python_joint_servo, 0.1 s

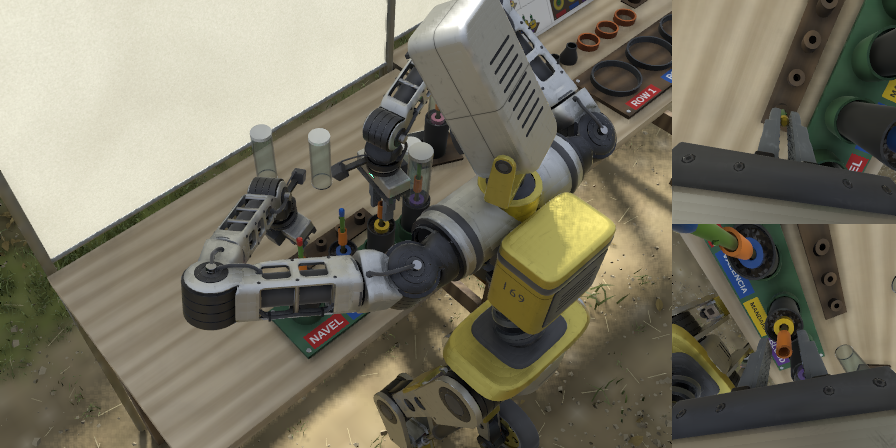R joints 123 0 -102 111 -62 69 22, 262 68 174, 0 0 -100, 98 -18 0, 32. L joints 113 63 -126 123 -81 56 -27, 367 200 80, 5 -29 -95, -99 -17 0, 10. Torso joints 416. Base. Camera -386 707 1261, 49 -39 -78, -65 -76 -3
right.servo_j([2.144, -0.005, -1.785, 1.933, -1.074, 1.202, 0.386])
right.gripper.move(0.032)
left.servo_j([1.971, 1.101, -2.191, 2.154, -1.416, 0.985, -0.470])
left.gripper.move(0.010)
torso.move(0.416)
base.move(0.000, 0.000, 0.000)

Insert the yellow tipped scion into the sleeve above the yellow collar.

right.servo_j([2.158, 0.008, -1.762, 1.923, -1.050, 1.230, 0.372])
left.servo_j([1.969, 1.100, -2.192, 2.153, -1.420, 0.982, -0.468])
left.gripper.move(0.009)
